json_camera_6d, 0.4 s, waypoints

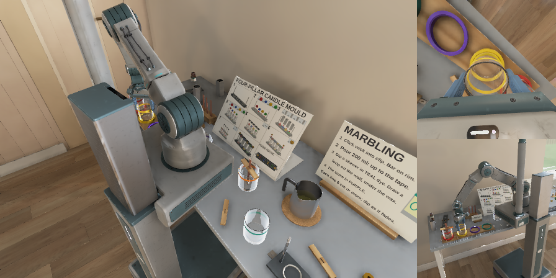R -340 -167 1284, 3 76 65, -98 -9 15, 80. Base. Camera 784, -2 -76 -65
{"arm": {"position": [-0.340, -0.167, 1.284], "rotation": [-0.170, 0.647, -0.744, -0.985, -0.085, 0.151], "gripper": 0.080}, "base": [0.000, 0.000, 0.000]}

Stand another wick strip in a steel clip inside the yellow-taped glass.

{"arm": {"position": [-0.341, -0.171, 1.279], "rotation": [-0.170, 0.646, -0.744, -0.985, -0.086, 0.151], "gripper": 0.100}, "base": [0.000, 0.000, 0.000]}
